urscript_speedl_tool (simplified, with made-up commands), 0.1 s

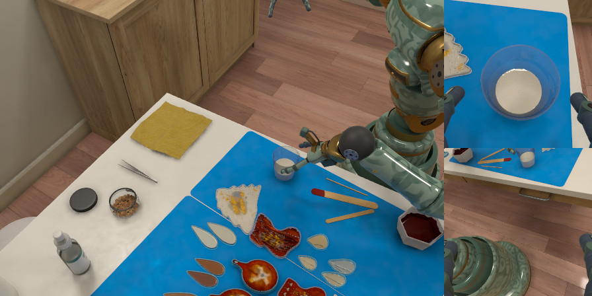R 152 570 940, 5 61 -79, -98 20 9, 83, tips 0 -50 96, 0 49 97. L 134 710 564, -58 72 39, 56 0 83, 76, tips 0 43 96, 0 -43 97. Camera 785, -3 76 64, 100 4 0

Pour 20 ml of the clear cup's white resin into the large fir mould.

right: speedl(in_tool([0.000, 0.000, 0.000, 0.00, 0.00, 0.00]), a=5)
right: rq_move(0)
right: set_thumb([0.000, 0.000, 0.000])
right: set_index([0.000, 0.000, 0.000])
left: speedl(in_tool([-0.028, -0.004, 0.088, 0.00, 0.00, 0.00]), a=5)
left: rq_move(54)
left: set_thumb([0.000, 0.003, -0.010])
left: set_index([0.000, -0.024, -0.010])
